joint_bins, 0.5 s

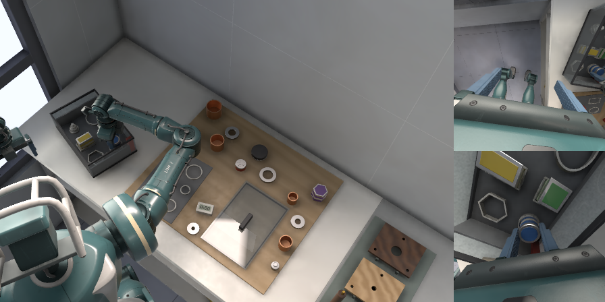R joints 74 62 -78 94 83 -89 -12, 473 -352 847, 0 0 -100, 68 -73 -1, 39. L joints 108 4 -90 74 -73 96 -109, 463 -42 1028, 0 0 -100, 0 -100 0, 110. Torso joints 329. Base. Camera -497 -93 2386, 40 -31 -86, -58 -81 3

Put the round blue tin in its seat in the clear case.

127 128 128 126 129 129 127 126 128 128 128 128 128 128 128 255 128 128 128 128
